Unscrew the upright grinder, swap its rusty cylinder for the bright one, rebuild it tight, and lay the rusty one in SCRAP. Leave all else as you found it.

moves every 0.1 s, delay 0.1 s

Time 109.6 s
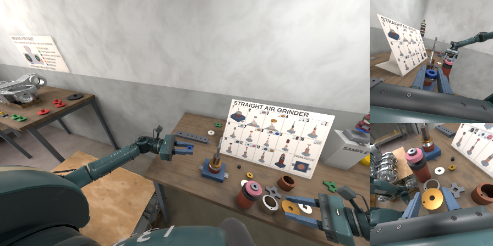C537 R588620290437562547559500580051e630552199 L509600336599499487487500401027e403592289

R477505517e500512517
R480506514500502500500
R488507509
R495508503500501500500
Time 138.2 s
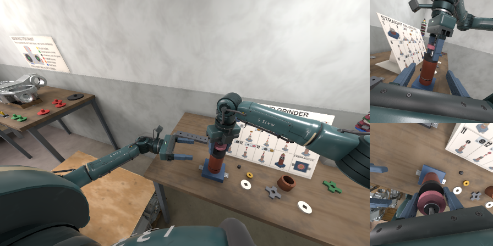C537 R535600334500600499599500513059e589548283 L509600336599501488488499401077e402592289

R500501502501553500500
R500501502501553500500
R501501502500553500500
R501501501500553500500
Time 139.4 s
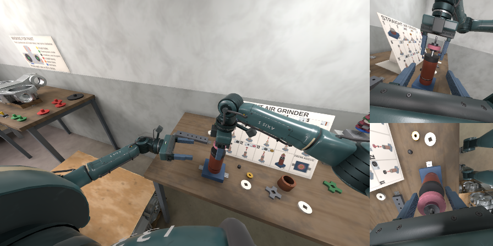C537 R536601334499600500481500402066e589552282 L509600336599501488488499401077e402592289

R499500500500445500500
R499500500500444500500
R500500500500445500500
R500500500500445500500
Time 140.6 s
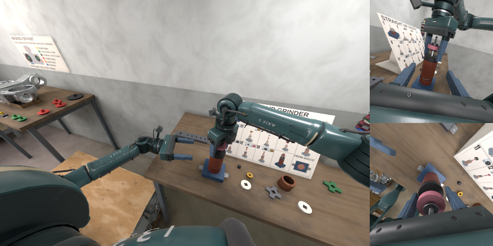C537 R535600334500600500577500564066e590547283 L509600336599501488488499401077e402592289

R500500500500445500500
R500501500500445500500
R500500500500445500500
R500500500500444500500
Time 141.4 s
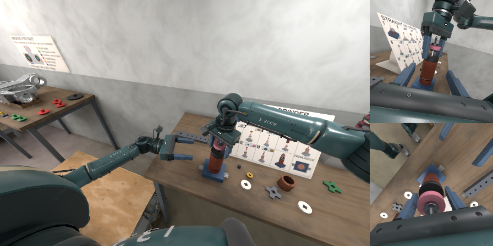C537 R535600334499600500431499572066e590545283 L509600336599501488488499401077e402592289

R500500500500445500500
R500500500500445500500
R500500500500445500500
R500500500500445500500
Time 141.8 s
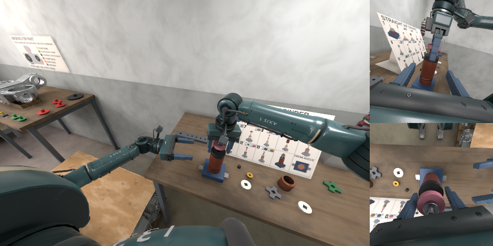C537 R535600334500600500400500498066e590545283 L509600336599501488488499401077e402592289

R500500500500449500500
R500500500500468500500
R500500500500488500500
hold
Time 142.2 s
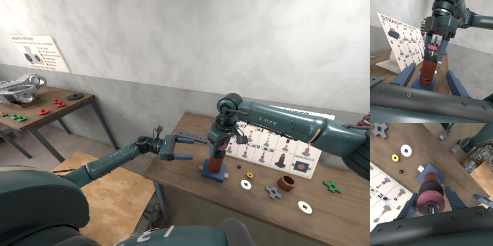C537 R535600334500600500418500442066e590544283 L509600336599501488488499401077e402592289

hold
R500500500500523500460
R500500500500546500460
R500500500500554500460
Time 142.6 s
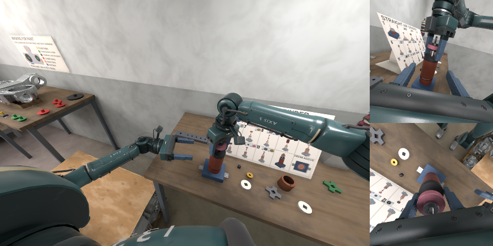C537 R535600334500600500408500462060e590544283 L509600336599501488488499401077e402592289

R500500500500555500490
R499500500500555500490
R499500499500555500490
R499500499500555500500
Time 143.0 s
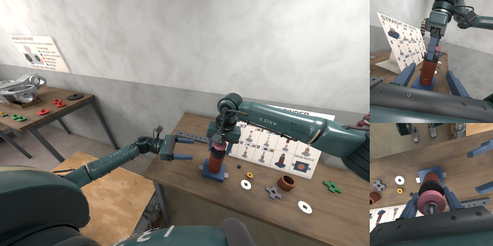C537 R535600334500600500409500541059e590545283 L509600336599501488488499401077e402592289

R499500500499555500500
R499500500499555500500
R499500500499556500500
R499500500499555500500
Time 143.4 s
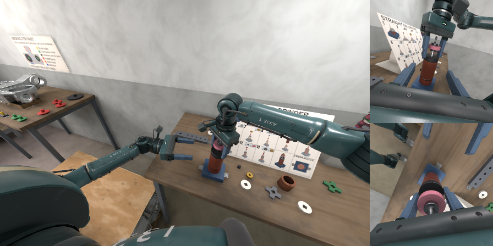C537 R535600334500600500469499595059e590546283 L509600336599501488488499401077e402592289

R499500500499555500500
R499500500499556500500
R499500500499555500500
R499500500499554500500
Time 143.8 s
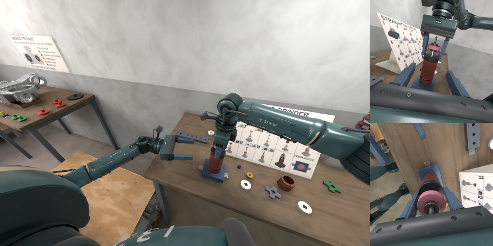C537 R535600334500600501549499587059e590546283 L509600336599501488488499401077e402592289

R499500500499555500500
R499500501500556500500
R499500501500555500500
R499500501500555501500
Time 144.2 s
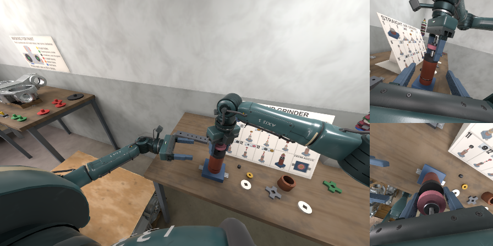C537 R535600334501600500597499524059e590547283 L509600336599501488488499401077e402592289

R499500501500556500500
R499500501500554500500
R500500501500555500500e500506499
R500500501500556500500
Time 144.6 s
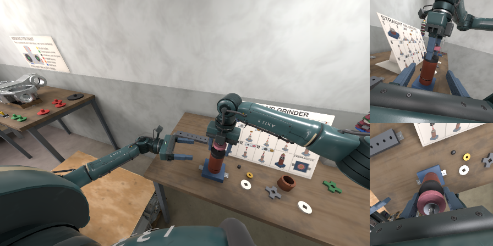C537 R535600334500600500584500446059e589548283 L509600336599501488488499401077e402592289

R500500501500555500500
R500500501500555500500
R500500501500555500500
R500500501500555500500
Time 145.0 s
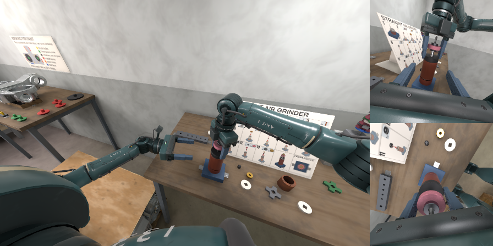C537 R535601334500600500517500401059e589551283 L509600336599501488488499401077e402592289

R500500500500548500510
R500500500500509500507
R500500500500468500500
R500500500500449500500
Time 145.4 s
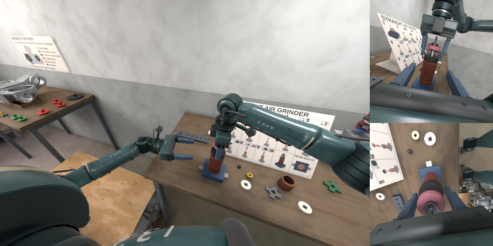C537 R535601334500600500481500402066e589552282 L509600336599501488488499401077e402592289

R500500500500446500500
R500500500500445500500
R500500500500444500500
R500500500500445500500
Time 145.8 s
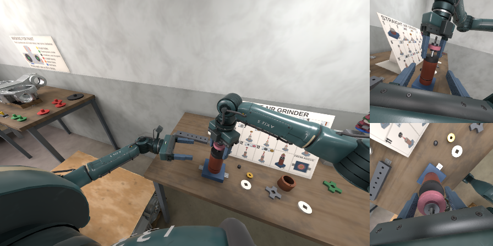C537 R535601334500600500558500419066e589550283 L509600336599501488488499401077e402592289

R500499500500445500500
R500500500500445501500
R500500500500445501500
R500500500500445500500
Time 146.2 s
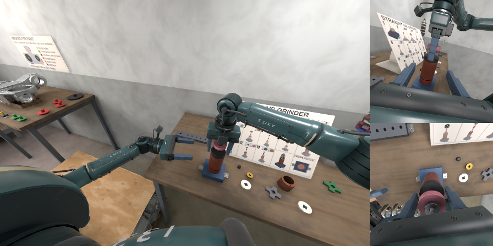C537 R535601334500600500599500488066e589548283 L509600336599501488488499401077e403592289

R500500500501445500500
R500500500500444501500
R500500500500445500500
R500500500500446500500
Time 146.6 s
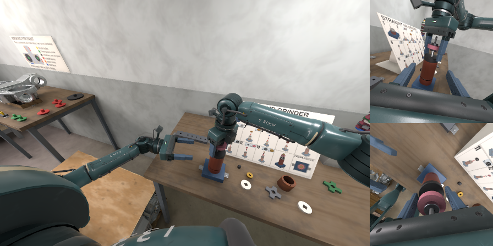C537 R535600334500600500577500564066e590547283 L509600336599501488488499401077e402592289

R500500500500445500500
R500500500500445500500
R500499500500445500500
R500499500500445501500
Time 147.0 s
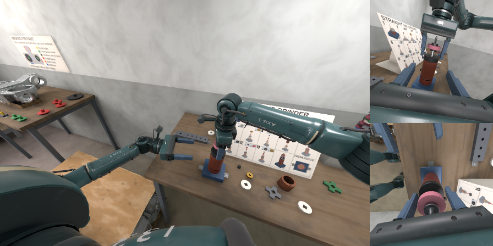C537 R535600334500600500506500600066e589546283 L509600336599501488488499401077e402592289

R500500500500445501500
R500500500500445500500
R500500500500445500500
R500500500500445500500
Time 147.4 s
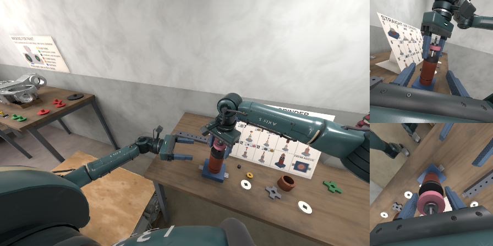C537 R535600334500600500430500572066e590545283 L509600336599501488488499401077e402592289

R500500500500445500500
R500500500500445500500
R500500500500445500500
R500500500500445500500
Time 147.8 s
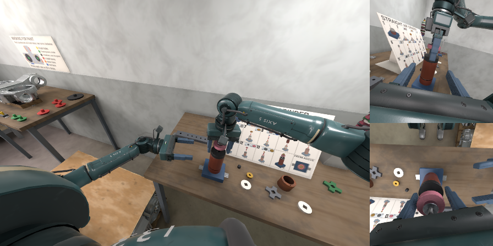C537 R535600334500600500400500498066e590544283 L509600336599501488488499401077e402592289

R500500500500448500500
R500500500500467500500
hold
R500500500500498500500
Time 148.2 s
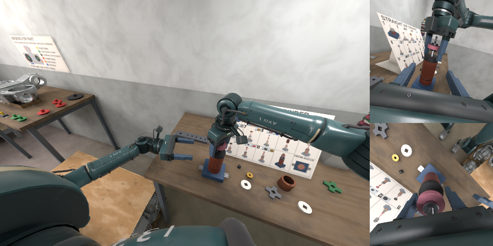C537 R535600334500600500418500442066e590544283 L509600336599501488488499401077e402592289

hold
hold
R500500500500523500460
R500500500500546500460
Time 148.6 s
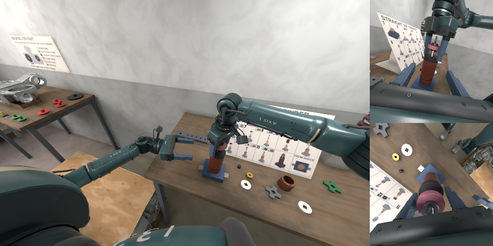C537 R535600334500600500416500445065e590544283 L509600336599501488488499401077e402592289

R500500500500555500460
R500500499500555500490
R500500499500555500490
R499500499500556500490
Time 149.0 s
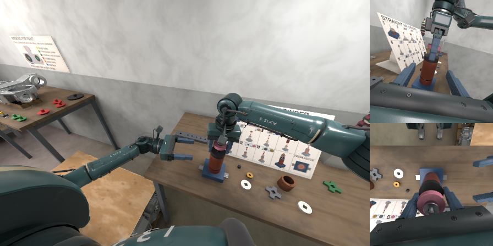C537 R535600334500600500402500522059e590544283 L509600336599501488488499401077e402592289

R499500499500555500500
R499500499500554500500
R499500500500554500500
R499500500499555500500
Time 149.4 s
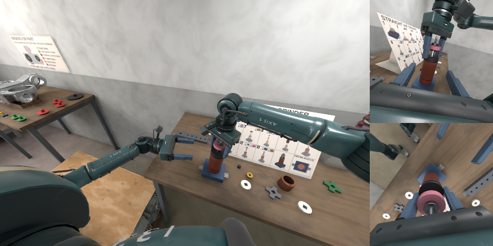C537 R535600334500600500449500586059e590545283 L509600336599501488488499401077e402592289

R499500500500556500500
R499500500500556500500
R499500500500555500500
R499500500500555500500
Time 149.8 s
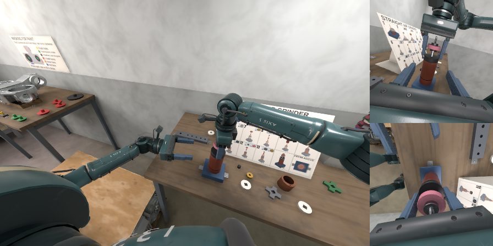C537 R535600334500600500529500596059e590546283 L509600336599501488488499401077e402592289

R499500500500556500500
R499500501500555500500
R499500501500555500500
R499500501500556500500
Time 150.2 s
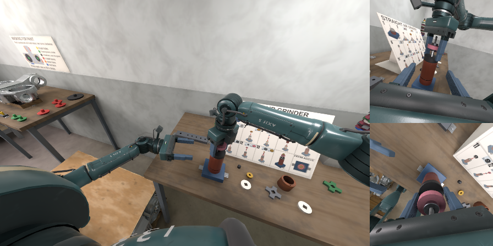C537 R535600334500600500590500543059e590547283 L509600336599501488488499401077e402592289

R499500501500555500500
R499500501500555500500
R499500501500556500500
R500500501500555500500
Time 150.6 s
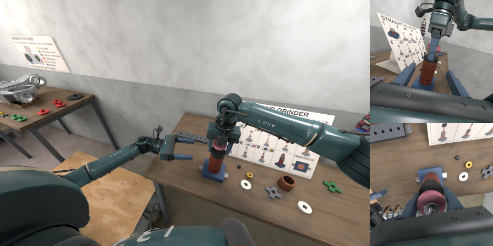C537 R535601334500600500593500464059e589548283 L509600336599501488488499401077e402592289

R500500501500555500500
R500500501500555500500
R500500501500555500500e498508500
R500500501500556500500
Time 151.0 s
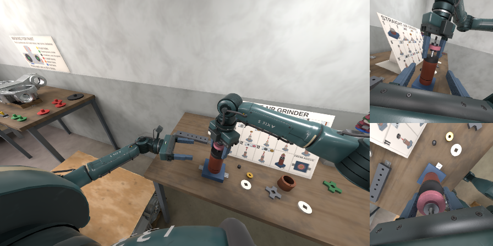C537 R535601334500600500536500407059e589549283 L509600336599501488488499401077e402592289

R500500501500555500500
R500500500500547499510
R500500500500509500507
R500500500500468500500
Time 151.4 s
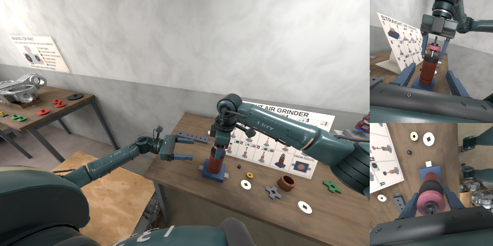C537 R535601334500600500468500405066e589552282 L509600336599501488488499401077e403592289

R500500500500449500500
R500500500500445500500
R500500500500445500500
R500499500500445500500
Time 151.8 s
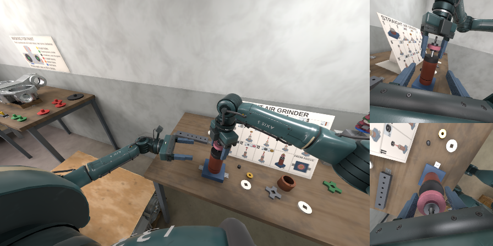C537 R535601334500600500540500408066e589551283 L509600336599501488488499401077e403592289

R500499500500445500500
R500500500500446500500
R500500500500446500500
R500500500500445500500
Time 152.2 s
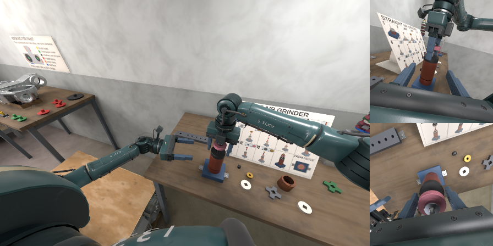C537 R535601334500600500594500467066e589549283 L509600336599501488488499401077e403592289

R500500500500444500500
R500500500500444500500
R500500500500445501500
R500500500500445501500
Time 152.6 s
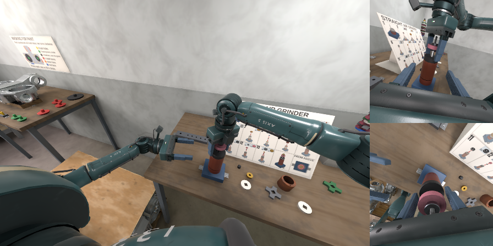C537 R535601334500600500588500547066e589548283 L509600336599501488488499401077e403592289

R500500500500445500500
R500500500500445500500
R500500500500445500500
R501500500500445500500
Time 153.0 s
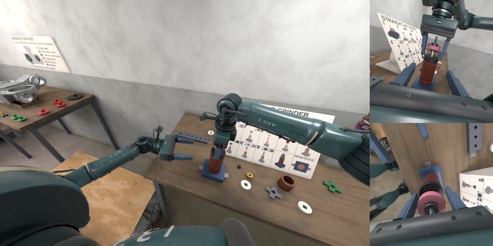C537 R535601334500600500526500597066e590547283 L509600336599501488488499401077e403592289

R500500500500445500500
R500500500500445500500
R500499500500445500500
R500499500500444500500
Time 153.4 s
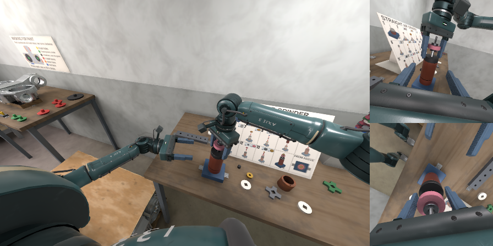C537 R535601334500600500447500585066e590546283 L509600336599501488488499401077e403592289

R500500500500444500500
R500501500500445500500
R500500500500445500500
R500500500499445500500
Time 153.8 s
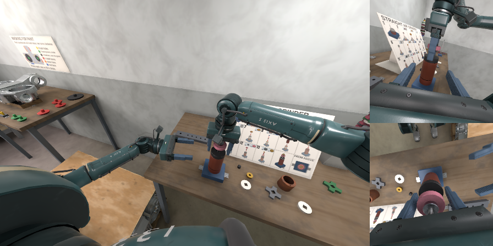C537 R535600334500600500402500519066e590545283 L509600336599501488488499401077e403592289

R500500500499445500500
R500500500500449500500
R500500500500468501500
R500500500500488500500
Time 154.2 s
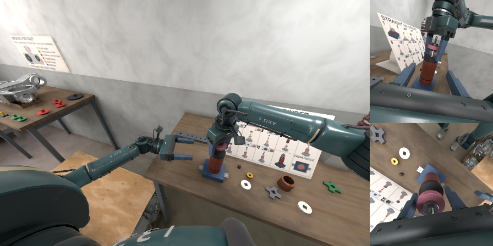C537 R535600334500600500416500446066e590544283 L509600336599501488488499401077e403592289

hold
hold
R500500500500524500460
R500500500500547500460
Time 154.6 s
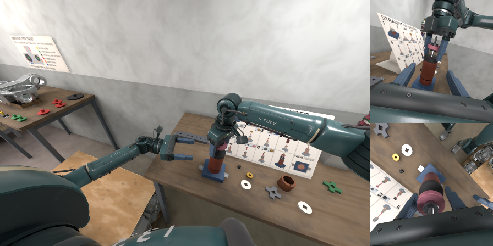C537 R535600334500600500416500445066e590544283 L509600336599501488488499401077e403592289

R500500500500555500460
R500500499500555500490
R499500499500555500490
R499500499500555500490
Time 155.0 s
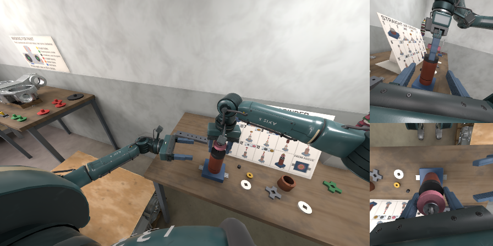C537 R535600334500600500403500523059e590545283 L509600336599501488488499401077e402592289

R499500499500555500500
R499500499500555500500
R499500499500556500500
R499500500500556500500
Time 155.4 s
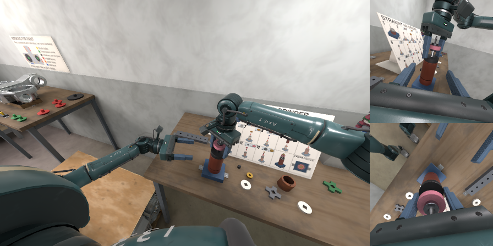C537 R535600334500600500451500587059e590545283 L509600336599501488488499401077e402592289

R499500500500555500500
R499500500500555500500
R499500500500556500500
R499500500500557500500
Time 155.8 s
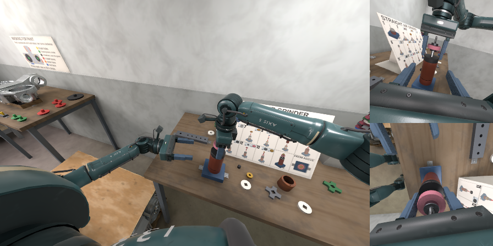C537 R535601334500600500531500595059e590546283 L509600336599501488488499401077e402592289

R499500500499558500500
R500500500499556500500
R500500499500536500500
R500500499500515500500
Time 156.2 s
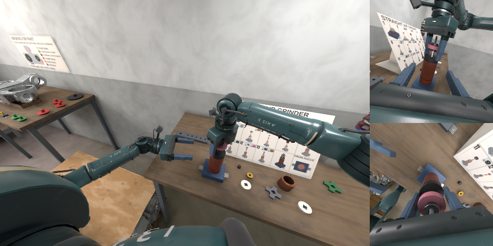C537 R535601334500600500587500549060e589547283 L509600336599501488488499401077e402592289

hold
hold
R500500499500502500513
hold
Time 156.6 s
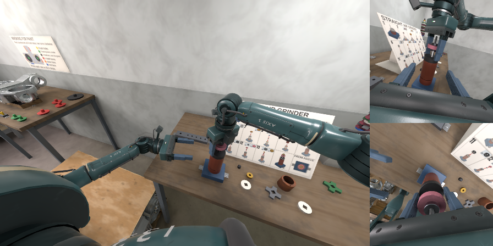C537 R535601334500600500590500543059e590547283 L509600336599501488488499401077e403592289

hold
hold
R500495500499496500500 L509504498500497500500
R500485500500488500500 L525510495501491500500
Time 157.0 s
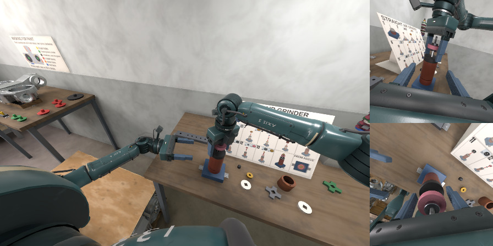C537 R535600334500600500590500543072e590547283 L509600336599501488488499401077e403592289

R500473500500482500500 L536514492500486500500
R501462500500480500500 L539515491500486500500
R500459500500481500500 L537512495500488500500
R500462500500481500500 L534508498500492500500
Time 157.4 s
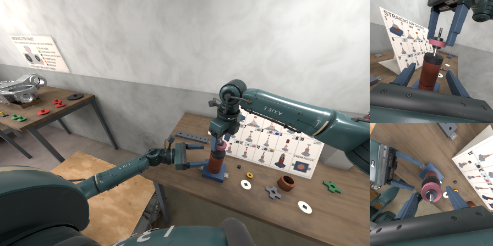C537 R535587334500600500576500565072e590542283 L524606333600501507507500400077e408598285

R506474493500481500468 L531504500500496500500
R515491480500481500500 L528502502
R525509475500481500500 L521500503500500500460
R531523480499480500500 L510500502500500500460
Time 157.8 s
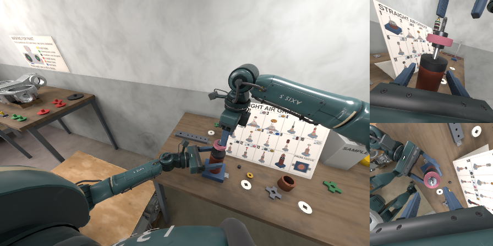C537 R539579329500600501555499584052e593536281 L538608333599500512512500401076e417603287

R532533489499481500500 L502501500500500500460
R533538497500481500500 L499500500500500500460
R533541502500480501500 L499500500500500500490
R533541504499481500500 L499500500500500500490
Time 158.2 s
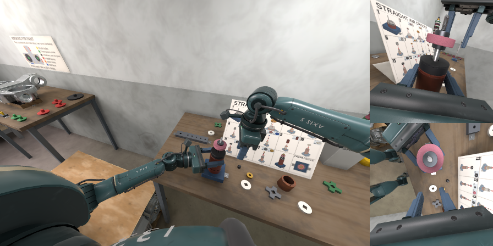C537 R554594325500600500528500596040e605543273 L539608333599500512512500401059e420603288

R532541504500481500500 L499500499500504500490
R532541503500481500500 L500500499500510500500
R532540503500481500500 L500500498500516500500e507493516
R531540504500480500500 L500500497500518500500
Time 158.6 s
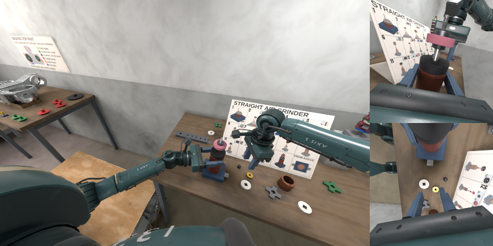C537 R568612326500600499500501600040e611551266 L539608333600500505505500400060e420603290

R525537503500480500500 L499500497500520500500
R513530501501481500500 L499500497500520500500
R505521501501475500500 L499500498500518500500
R501510500500466500500 L499500498500519500500
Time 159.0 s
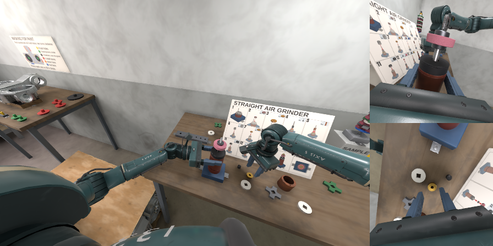C537 R577626327500600500470500595040e613557263 L539608332598500481481500402060e425600296

R500502501500469500500 L499500498499516500500
R500499501500484500500 L499500499500509500500
hold
hold
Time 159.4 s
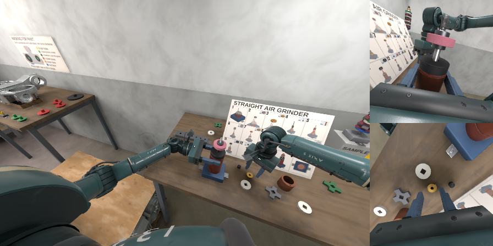C537 R577628327500600500439500579040e612557263 L539608332594500467467500406059e430597301

R499500500500500500500
hold
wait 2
R500513501 L499500500500503500516
R500525501
